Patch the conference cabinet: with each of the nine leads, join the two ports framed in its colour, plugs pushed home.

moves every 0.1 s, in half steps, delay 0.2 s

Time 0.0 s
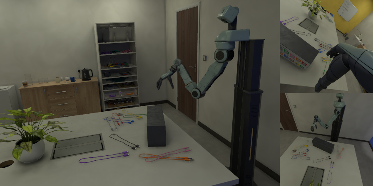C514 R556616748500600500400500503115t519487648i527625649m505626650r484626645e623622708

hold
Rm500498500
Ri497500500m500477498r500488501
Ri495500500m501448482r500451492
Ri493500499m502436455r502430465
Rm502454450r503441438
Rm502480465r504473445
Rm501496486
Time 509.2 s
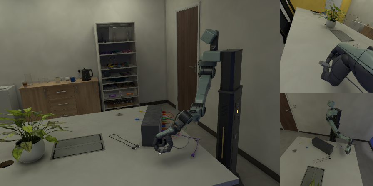C514 R521664543485593468410500543004t522538629i524569631m508553578r486551569e600629626

R500460500e500462500
R500464500e501464502
R501466502e501464502
R500460500e501462502
R500462500e500462500
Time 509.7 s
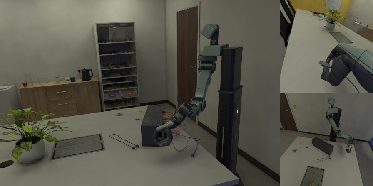C514 R521654543485593468410500543004t522538629i524569631m508553578r486551569e600618627

R500464500e500462500
R500464500e501462502
R500460500e501462502
R501460502e501462502
R501458502e500460500
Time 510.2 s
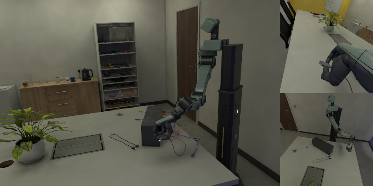C514 R521643543485593468410500543004t522538629i524569631m508553578r486551569e600608626

R500458500e500460500
R500460500e500462500
R500466500t502503499m500500501r500500501e501464502
R500466500e501464502
R500464500e500464500
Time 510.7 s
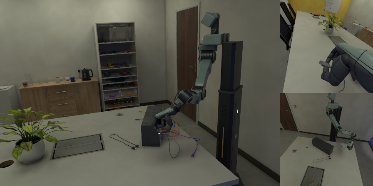C514 R521633543485593468410500543004t522538629i524569631m508553578r487551569e600597626

R502462499e500464500
R502462499e501464502
R500464500e501464502
R501466502e501464502
R501460502e501462502
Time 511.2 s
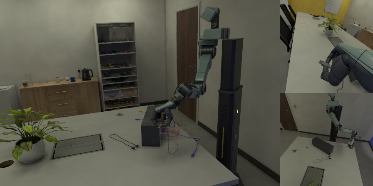C514 R521623543485593468410500543004t523538629i524569631m508553578r486551570e600587626

R500456500e500460500
R500462500e500462500
R500466500e500464500
R500466500e500464500
R500462500e500462500
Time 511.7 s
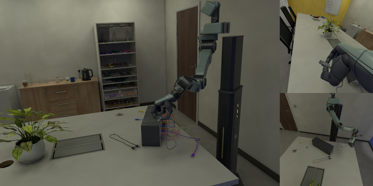C514 R521612543485593468410500543004t523538629i524569631m508553578r486551570e600576626

R501462502e501462502
R501460502e501460502
R500458500e500458500
R500460500e500460500
R500464500e501462502
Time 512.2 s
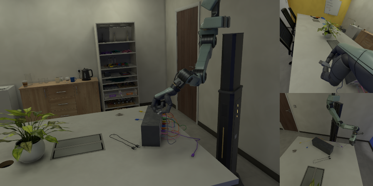C514 R521602543485593468410500543004t523538629i524569631m508553578r486551570e600565627

R500470500e501464502
R500478500e501472502
R502484499e501482502
R500490500e501490502
hold
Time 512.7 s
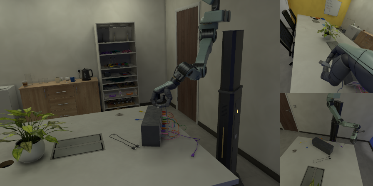C514 R521594543485593468410500543004t523538629i524569631m508553578r486551570e600557627

R501498502
hold
hold
hold
hold
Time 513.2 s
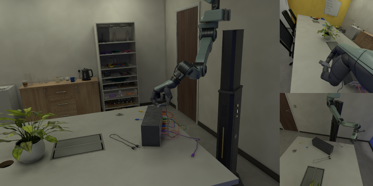C514 R521594543485593468410500543004t523538629i524569631m508553578r486551570e600557627

hold
hold
hold
R507502510t500504499i501496498
R515504523t500506498i501494497m500500499r500500499
R525508543m500501498r500500498
